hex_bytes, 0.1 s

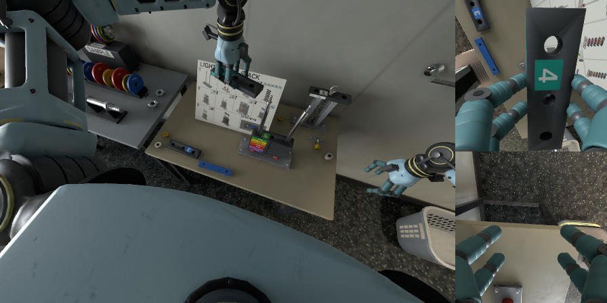R 546 554 151, 0 100 0, -27 0 -96, 64, tips 19 -40 131, 19 40 131, -19 40 131, -19 -41 131. L 12 333 416, 4 100 4, 62 -6 78, 43, tips 19 50 131, 19 -9 131, -19 -9 131, -19 50 132. Base. Camera 715, 0 90 44, 100 0 0

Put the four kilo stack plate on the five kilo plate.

8008008008008008006CF8008008008008008008008008008008008007038307708018077A0C02800800800800800800800800800800800800800800800
